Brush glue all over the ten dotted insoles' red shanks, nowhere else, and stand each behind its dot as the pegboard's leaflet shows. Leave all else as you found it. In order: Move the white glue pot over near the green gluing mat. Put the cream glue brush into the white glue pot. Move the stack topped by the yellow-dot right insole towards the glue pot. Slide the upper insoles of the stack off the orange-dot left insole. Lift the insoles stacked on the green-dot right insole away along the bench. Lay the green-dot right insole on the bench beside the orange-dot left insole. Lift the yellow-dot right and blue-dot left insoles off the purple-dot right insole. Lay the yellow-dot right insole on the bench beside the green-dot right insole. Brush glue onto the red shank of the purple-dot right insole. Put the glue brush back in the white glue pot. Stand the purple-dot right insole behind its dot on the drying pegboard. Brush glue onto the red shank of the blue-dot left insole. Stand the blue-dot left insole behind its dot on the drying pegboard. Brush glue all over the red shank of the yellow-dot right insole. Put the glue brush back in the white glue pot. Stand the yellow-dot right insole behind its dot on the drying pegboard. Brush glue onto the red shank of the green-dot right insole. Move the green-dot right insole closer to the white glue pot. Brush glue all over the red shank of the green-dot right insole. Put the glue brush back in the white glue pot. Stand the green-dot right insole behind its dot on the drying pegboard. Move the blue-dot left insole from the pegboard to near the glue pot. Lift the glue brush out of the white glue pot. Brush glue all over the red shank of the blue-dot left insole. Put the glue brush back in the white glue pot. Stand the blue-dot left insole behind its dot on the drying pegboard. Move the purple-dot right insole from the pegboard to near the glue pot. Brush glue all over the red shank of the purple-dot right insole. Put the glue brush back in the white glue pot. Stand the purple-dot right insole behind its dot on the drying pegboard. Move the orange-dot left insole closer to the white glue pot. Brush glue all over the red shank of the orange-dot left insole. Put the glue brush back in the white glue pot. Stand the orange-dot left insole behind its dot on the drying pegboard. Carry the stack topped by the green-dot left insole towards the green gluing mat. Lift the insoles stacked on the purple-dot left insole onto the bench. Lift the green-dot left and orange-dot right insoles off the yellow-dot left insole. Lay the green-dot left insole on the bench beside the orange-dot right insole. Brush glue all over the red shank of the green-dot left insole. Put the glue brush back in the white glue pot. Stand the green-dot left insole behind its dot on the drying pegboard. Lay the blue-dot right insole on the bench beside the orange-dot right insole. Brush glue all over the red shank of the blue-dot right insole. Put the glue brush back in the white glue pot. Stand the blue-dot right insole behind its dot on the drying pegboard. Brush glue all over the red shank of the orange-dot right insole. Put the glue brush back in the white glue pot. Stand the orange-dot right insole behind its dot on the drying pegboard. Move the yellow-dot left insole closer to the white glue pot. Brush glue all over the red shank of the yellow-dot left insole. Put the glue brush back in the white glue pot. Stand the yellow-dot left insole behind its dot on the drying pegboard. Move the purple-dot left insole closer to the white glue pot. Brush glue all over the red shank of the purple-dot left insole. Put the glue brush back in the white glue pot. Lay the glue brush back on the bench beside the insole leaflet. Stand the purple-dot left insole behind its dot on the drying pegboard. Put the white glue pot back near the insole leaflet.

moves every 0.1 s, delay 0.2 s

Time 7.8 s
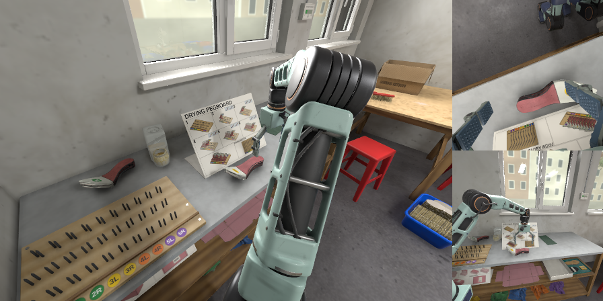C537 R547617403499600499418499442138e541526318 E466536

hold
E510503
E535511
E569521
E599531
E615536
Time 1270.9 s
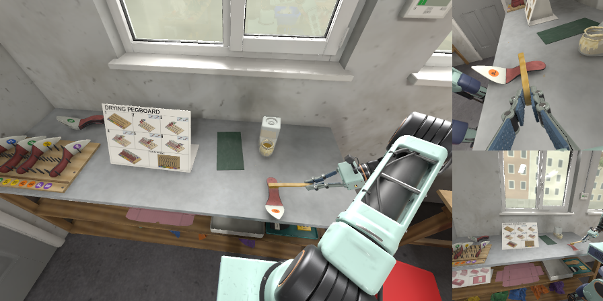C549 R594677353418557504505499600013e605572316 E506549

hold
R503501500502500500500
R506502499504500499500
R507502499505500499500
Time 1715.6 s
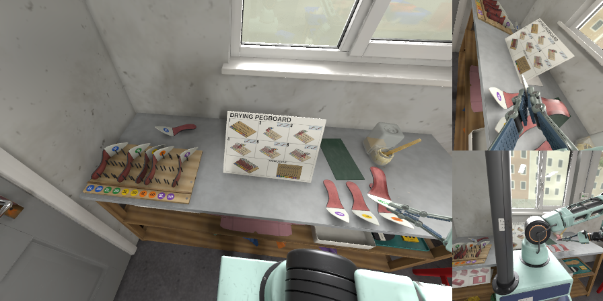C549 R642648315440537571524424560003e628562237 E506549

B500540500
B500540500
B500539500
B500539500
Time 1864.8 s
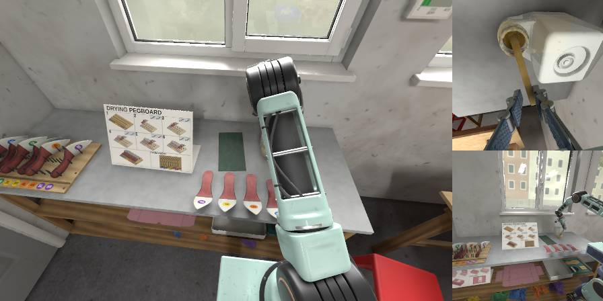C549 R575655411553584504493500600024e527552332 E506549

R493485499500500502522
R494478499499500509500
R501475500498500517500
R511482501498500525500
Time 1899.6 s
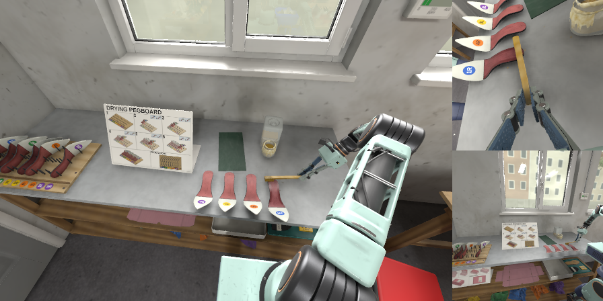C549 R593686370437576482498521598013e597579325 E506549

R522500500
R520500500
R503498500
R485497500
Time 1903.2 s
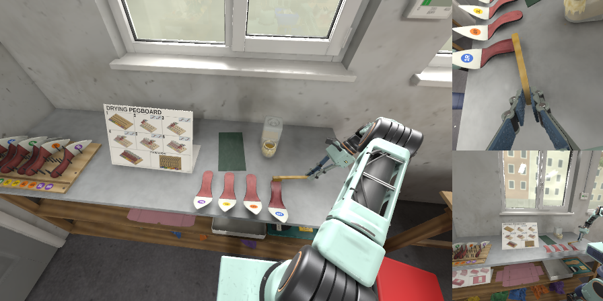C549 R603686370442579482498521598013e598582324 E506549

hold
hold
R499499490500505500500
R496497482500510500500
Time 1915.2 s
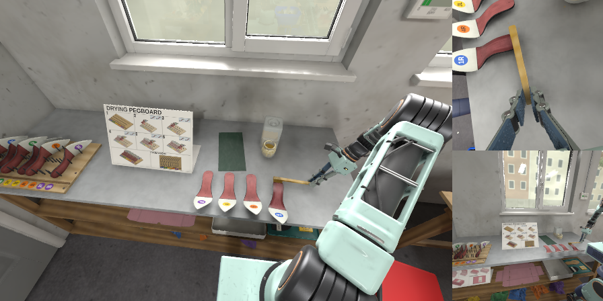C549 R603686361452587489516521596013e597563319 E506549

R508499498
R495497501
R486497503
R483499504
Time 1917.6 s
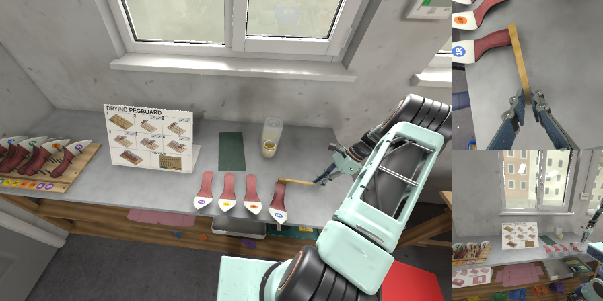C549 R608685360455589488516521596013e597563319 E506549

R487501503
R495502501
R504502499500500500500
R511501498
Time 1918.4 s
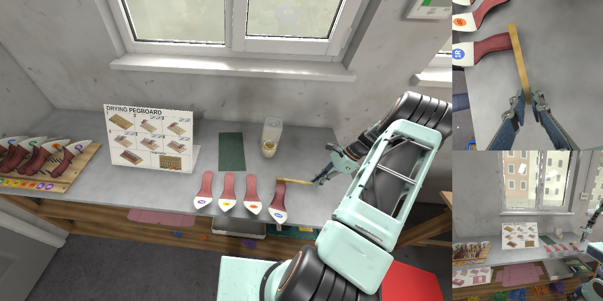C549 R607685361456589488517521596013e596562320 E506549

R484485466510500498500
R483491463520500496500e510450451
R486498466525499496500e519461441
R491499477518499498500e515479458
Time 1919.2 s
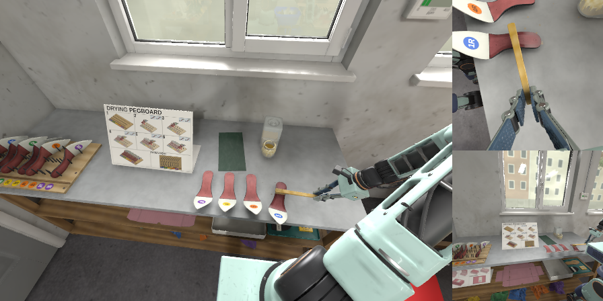C549 R601681342462591517517488598013e602540295 E506549

R500492501
R499483503
R494475514499499498500
R488471527498497495500
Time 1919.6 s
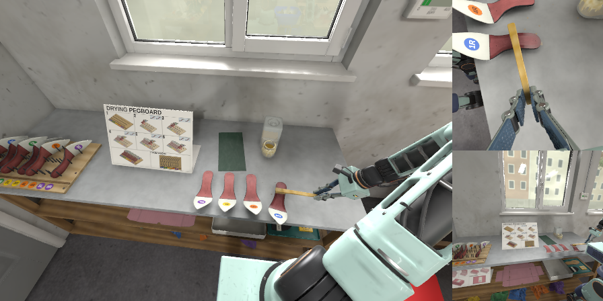C549 R601678342463591517517489598013e601539295 E506549

R485470535498496492500
R484470537498496492500
R484470538498497492500
R485471538498497492500
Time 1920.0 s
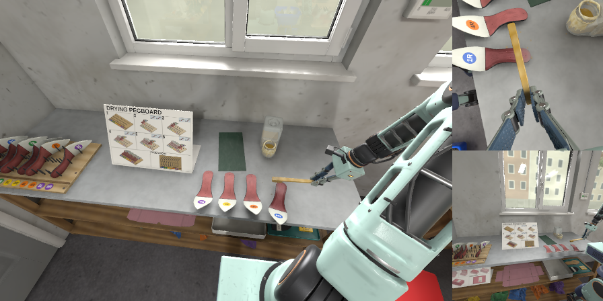C549 R595666354470594514511489599013e589531299 E506549

R485471538498496492500
R485471537497496493500
R484470538497496493500
R484471537498496492500
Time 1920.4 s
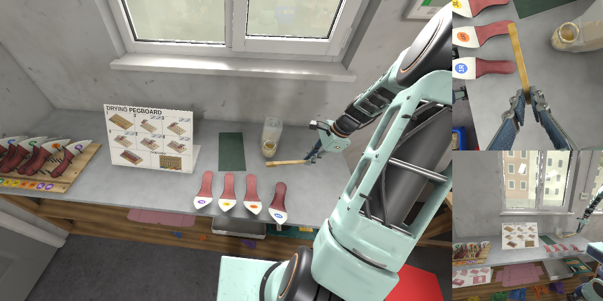C549 R588653370481598509505492600013e573526305 E506549

R485471537498497492500
R485471538497497493500
R485472537497496493500
R485474534498496493500
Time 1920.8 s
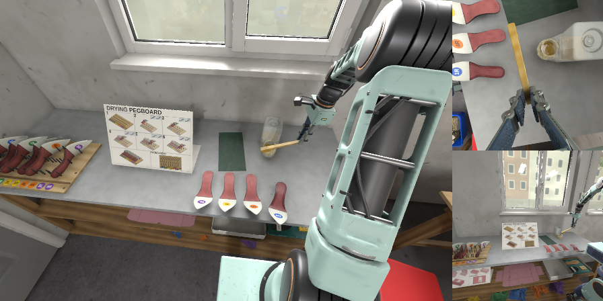C549 R581640387492600504499496600013e562526311 E506549

R488479527499497494500
R493487518499498496500
R497494508
hold
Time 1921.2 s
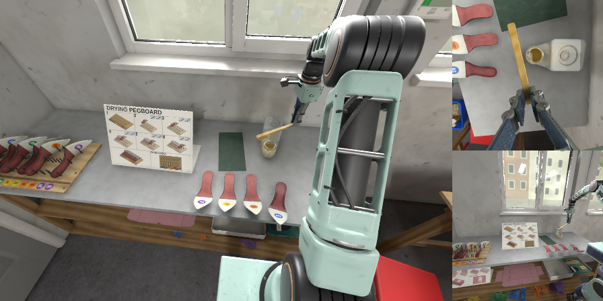C549 R576630399501600500493500600013e555532318 E506549

R500500500
hold
hold
R499500502500500496500
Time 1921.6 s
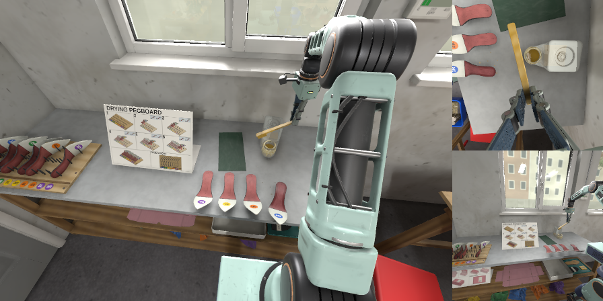C549 R575628401503600500493500600013e554533319 E506549

R497499504500500491500
R496499505500501486500
R495499506501501483500
R495499507501500482500
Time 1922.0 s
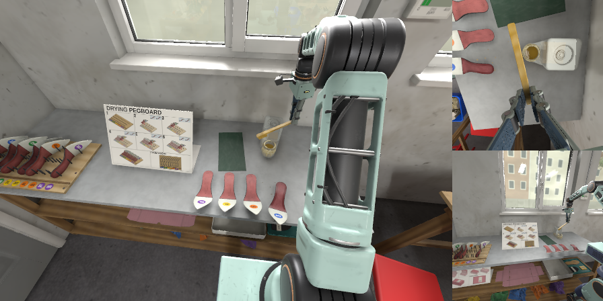C549 R574628403511599500493501600013e551533320 E506549

R496499508501500482500
R496499508501500482500
R495499507501500482500
R495498507501500482500
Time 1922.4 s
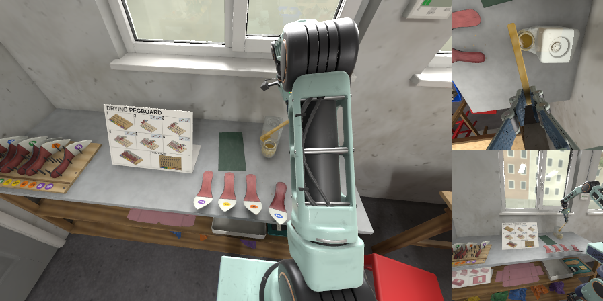C549 R572628406537593502493501600013e538534321 E506549

R495498507501500483500
R495498508501500483500
R495500507501500483500e476519507
R495507505501500487500e481518507
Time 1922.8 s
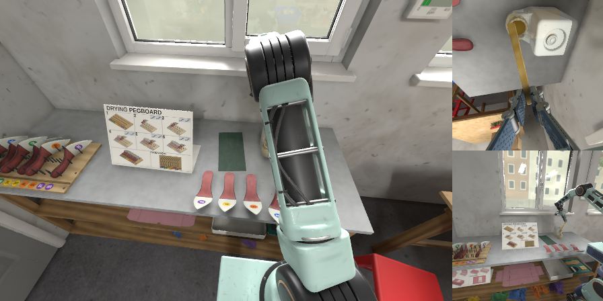C549 R570627409560580504493500600013e525539323 E506549

R495515503501500491500e486517507
R497520501e492513506
R498524500500500501500
R500523500500500504500
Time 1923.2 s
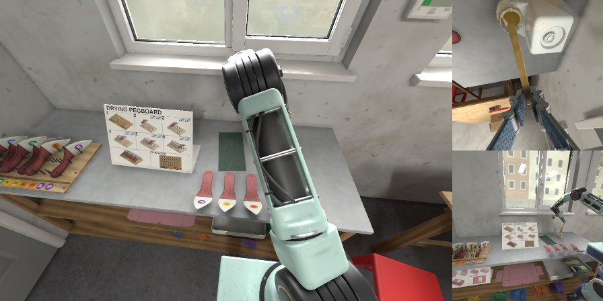C549 R568632411573568505494500600013e517547326 E506549

R502522500500500505500
R503521500500500507500
R504520500500499508500
R506517500499499507500
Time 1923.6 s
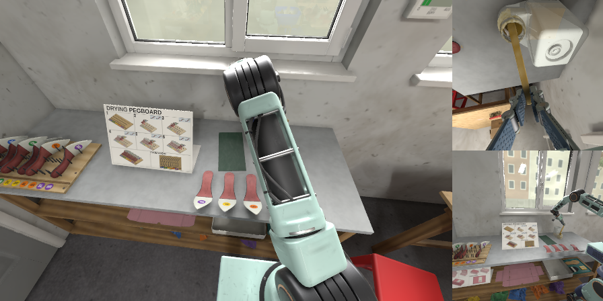C549 R568640410570571504494500600013e517551329 E506549

R506512500499500507500
R507510501500500508500
R509508501500500508500
R509509500500500508500
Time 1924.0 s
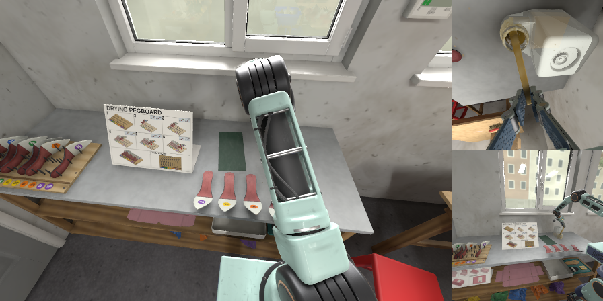C549 R571648411561579504494500600013e523551330 E506549

R509508500500500507500
R508507500500500507500
R506505500500500506500
R503503500
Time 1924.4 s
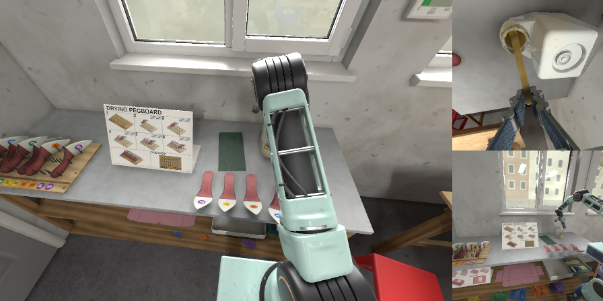C549 R575652411552586503494500600013e530550331 E506549

R501501500500500501527
hold
hold
hold
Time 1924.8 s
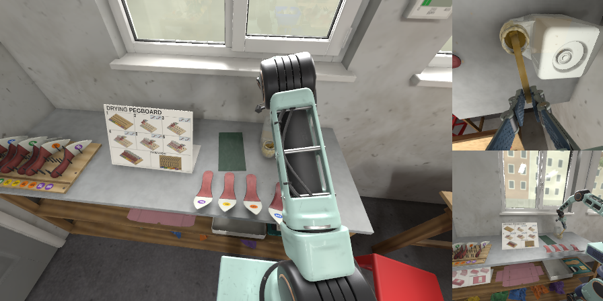C549 R576653411548588503494500600015e533549332 E506549

hold
hold
hold
hold
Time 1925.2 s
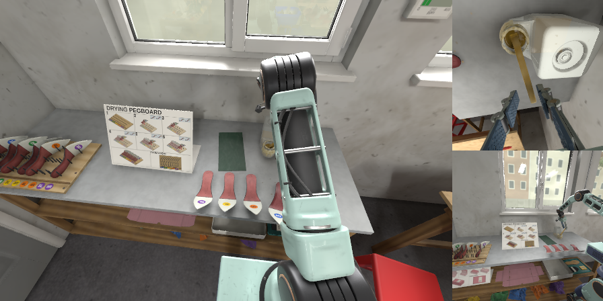C549 R576653411548588503494500600040e534549332 E506549

hold
hold
R499499500
R496493500
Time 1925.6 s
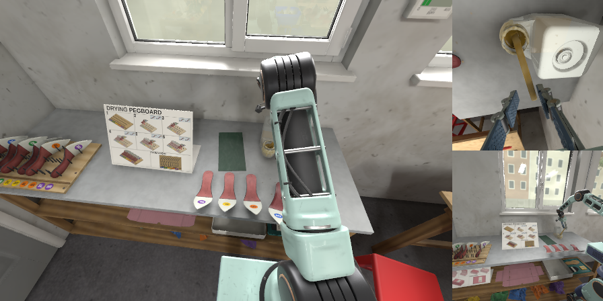C549 R576653411548588503494500600040e533549332 E506549

R493485498500500500488
R498478487503499503500
R506475474506497508500
R518480460509496512500
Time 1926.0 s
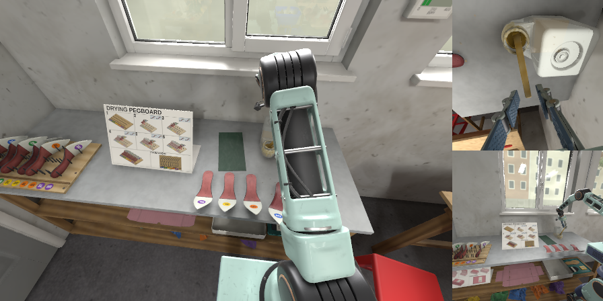C549 R574650410548588503494500600038e533548330 E506549

R527487452511495515500
R530493448512495517500
R530495448511495517500
R527497453510496515500e541477454
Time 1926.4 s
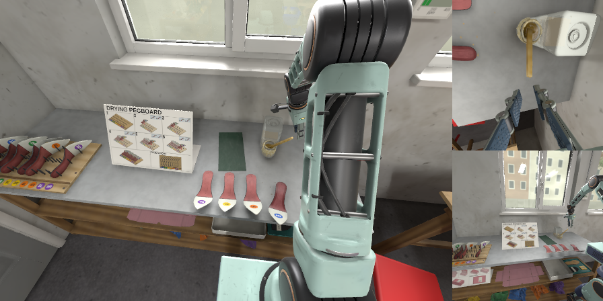C549 R583641392529593520489482598028e543525313 E506549

R524499460508496513500e534487463
R522501464507496512500e534493467
R523502463508496513500e534496468
R523503462508496513500e533499471
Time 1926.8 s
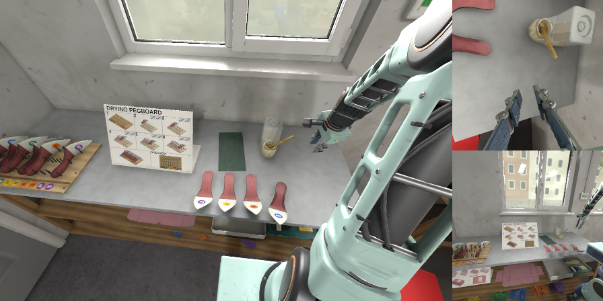C549 R595640373508593535488466593028e561514292 E506549

R522504462508496513500e534504473
R524506459509495514500
R527507455510495515500
R529510452511495516500
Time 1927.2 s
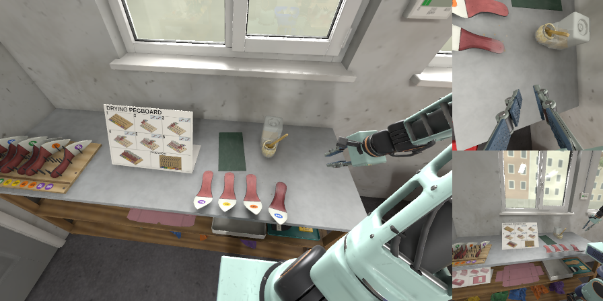C549 R605641356488588546492452588028e575513279 E506549

R530513449511494516500
R531515447510494517500
R530516448510495517500
R529519448510495517500
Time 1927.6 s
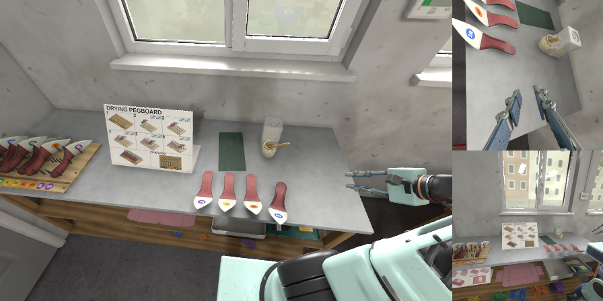C549 R618645335464573558499437578028e596522267 E506549

R529521449510494516500
R528523452509494515500
R525523457508495514500
R517518469505496510500
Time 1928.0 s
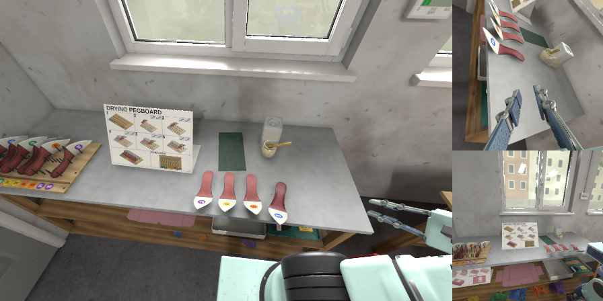C549 R632653313443551564510427567028e618543256 E506549

R510514480503498506500
R504507492501499503500
R501503498
hold
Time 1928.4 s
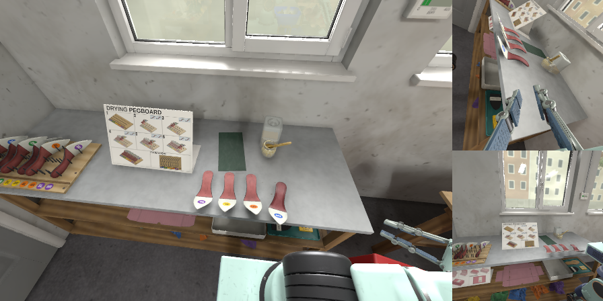C549 R639660301434538565517424562028e629565248 E506549

hold
hold
hold
B500503500
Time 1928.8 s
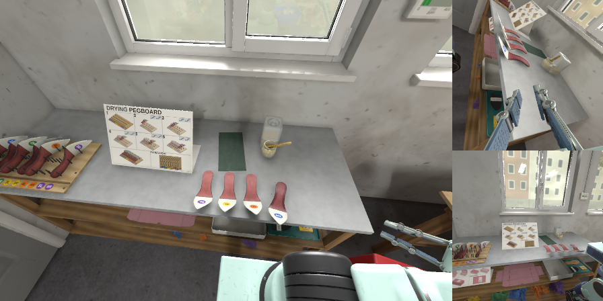C549 R639660301433538564517424562028e629567248 E506549

B500507500
B500512500
B500516500
B500520500
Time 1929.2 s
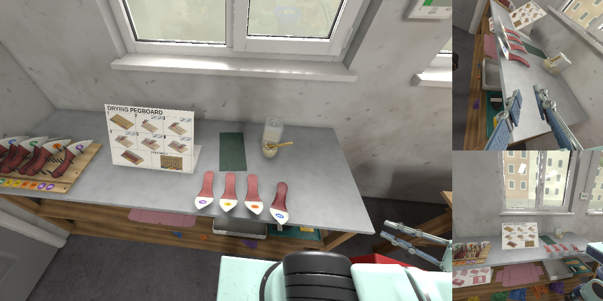C549 R639660301433538564517424563028e630566248 E506549

B500523500
B500527500
B500530500
B500532499
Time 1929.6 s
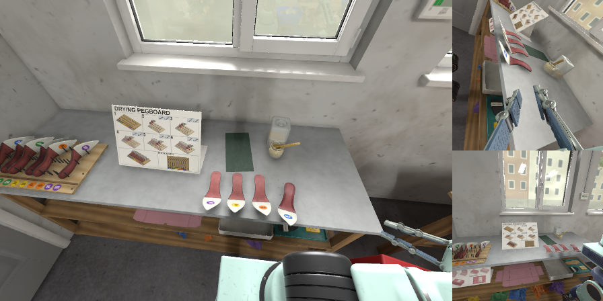C549 R639660301433538564517424563028e630566248 E506549

B500534499
B500536500
B500537500
B499537500
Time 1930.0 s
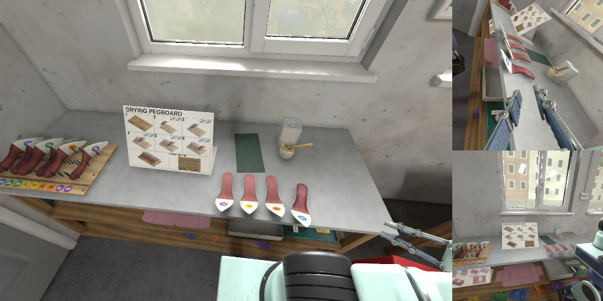C549 R639660301433538564517424563028e631566248 E506549

B499536500
B500536500
B500536500
B500534500
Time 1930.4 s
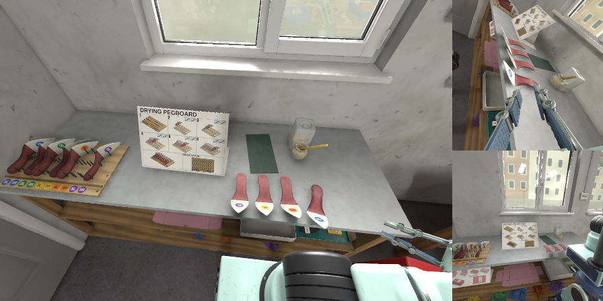C549 R639660301433538564517424562028e631566248 E506549

B500531499
B500528499
B500526500
B500523500
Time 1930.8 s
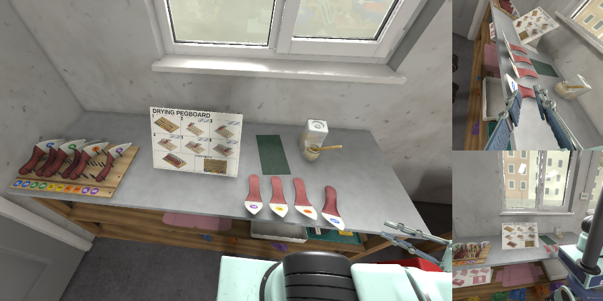C549 R639660301433538564517424563028e631566248 E506549

B500520500
B500515500
B500511500
B500506500
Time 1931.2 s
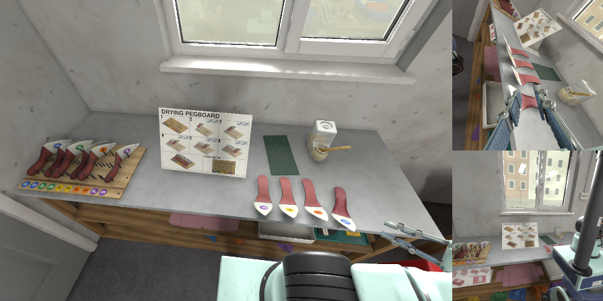C549 R639660301433538564517424563028e630566248 E506549

hold
hold
hold
hold
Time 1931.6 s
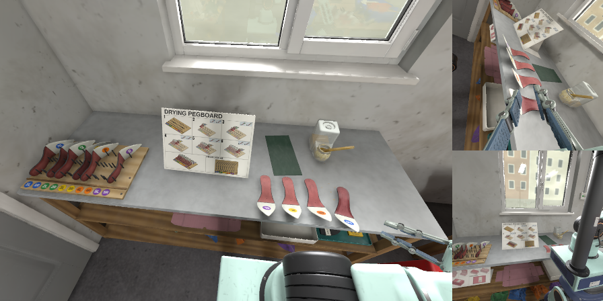C549 R639660301433538564517424563028e629566248 E506549

R500501500
R500507500
R499515500
R498525500
